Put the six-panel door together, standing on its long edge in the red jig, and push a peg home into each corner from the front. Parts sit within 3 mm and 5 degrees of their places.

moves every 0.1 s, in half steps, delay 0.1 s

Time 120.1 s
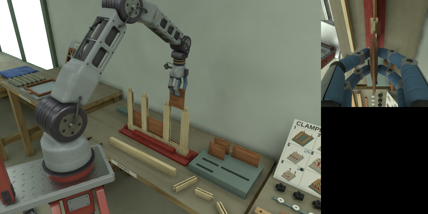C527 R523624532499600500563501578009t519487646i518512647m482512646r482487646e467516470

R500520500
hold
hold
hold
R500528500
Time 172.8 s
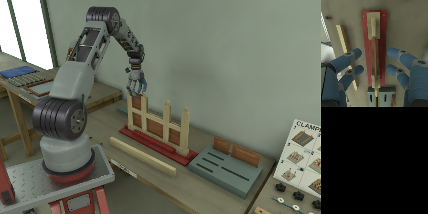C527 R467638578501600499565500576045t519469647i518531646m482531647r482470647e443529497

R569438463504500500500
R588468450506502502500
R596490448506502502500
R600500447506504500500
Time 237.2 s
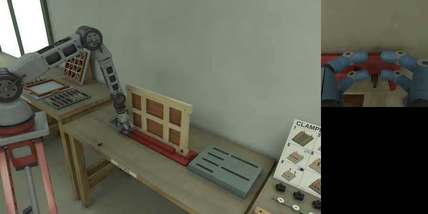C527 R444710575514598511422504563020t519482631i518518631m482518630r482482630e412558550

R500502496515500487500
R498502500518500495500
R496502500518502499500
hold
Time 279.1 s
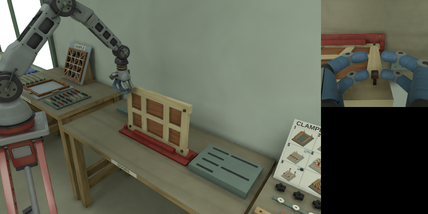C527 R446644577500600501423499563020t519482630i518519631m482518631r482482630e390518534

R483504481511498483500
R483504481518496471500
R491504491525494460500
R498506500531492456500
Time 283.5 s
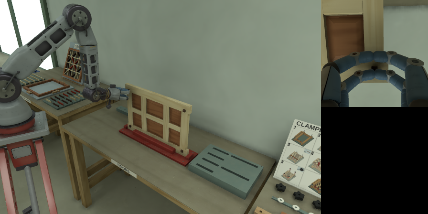C527 R449647581561531573423500564000t519492630i518505631m482506630r482494630e406533533

hold
Rm500498498
Rr500502499
hold
hold
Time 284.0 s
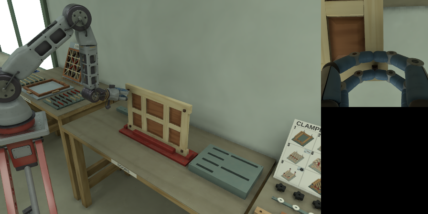C527 R449647581561531573423500564000t519492630i518505631m482506630r482494630e407533533

Rt500497503i500502502m500502503r500497503
Rt500476515i500526516m500526517r500474517
R498500500t500446519i500558519m500558519r500442519
Rt500443512i500564511m500563511r500437511
Rt499459500r500457499
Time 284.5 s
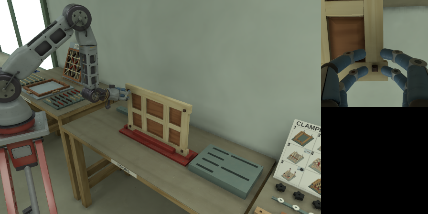C527 R449647581561531573423500564073t519454650i518543651m482545651r482455651e407533533

Rt499482496i500520495m500519495r500481495
Rr500495497
Rt500498499r500498499
R490494493498500500500m500501500
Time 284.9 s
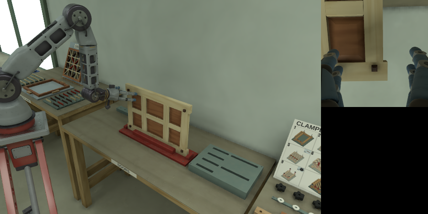C527 R449647581561531573423500564126t518426647i518574647m482574647r482426647e407533533

R475486480496500500500
R451476487486500501500m500499500r500501500
R427468513472502502500t500501500
R409464536462502503500
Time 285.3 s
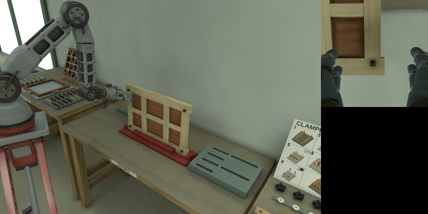C527 R442643579561536570423505564126t518425646i518574646m482574647r482426647e397523534

R407466546460502505500
R407466548463502512500
R406466550469504520500
R409466548476504528500
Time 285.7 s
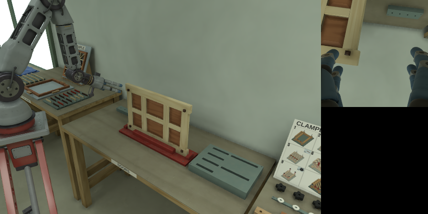C527 R424637587560555558424517562126t518426647i518574646m482574646r482426647e375510536

R409466548482504535500
R417470542487504537500
R433476536492504536500
R458486523496502526500
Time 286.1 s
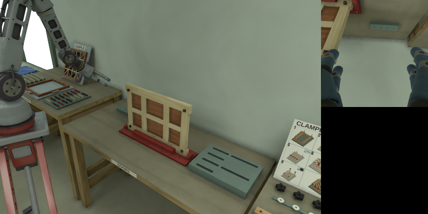C527 R403630597544576547423506563126t518426647i518575646m482574646r482426647e353499527

R481494511
hold
R502500500
hold
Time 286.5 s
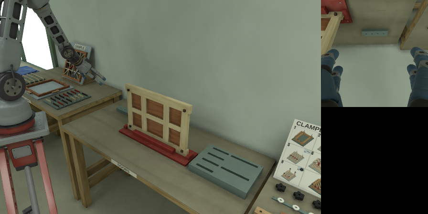C527 R399629599538580546423500563126t518426647i518575646m482574646r482426647e352498527

hold
hold
R502500500
hold
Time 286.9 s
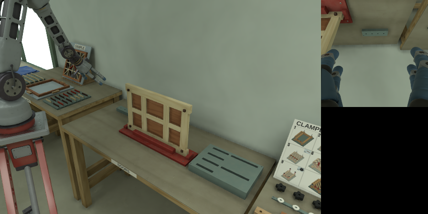C527 R399629599538580546423500563126t518426647i518575646m482574646r482426647e352498526

hold
hold
hold
hold
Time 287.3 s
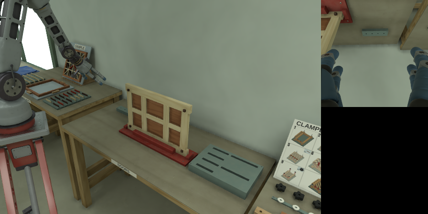C527 R400629599538580546423500563126t518426647i518575646m482574646r482426647e353498526

done
